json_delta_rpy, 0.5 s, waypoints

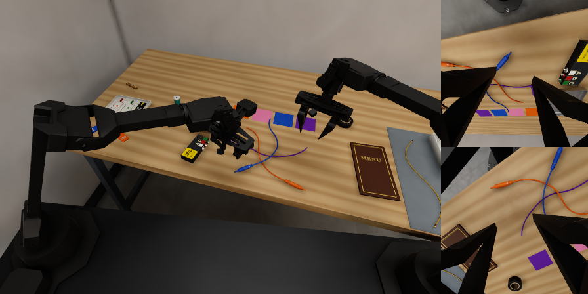R 415 -209 986, -16 11 -98, 44 90 3, 53. L 359 25 931, 18 -12 -98, 57 82 0, 52. Camera -129 8 1504, 66 7 -75, 10 -99 0

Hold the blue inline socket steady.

{"right": {"position": {"x": 3.4, "y": 127.4, "z": -99.1}, "rotation": {"roll": 3.8, "pitch": 11.9, "yaw": -31.2}}, "left": {"position": {"x": 4.4, "y": -18.5, "z": -47.8}, "rotation": {"roll": -4.0, "pitch": -10.5, "yaw": -27.0}}}
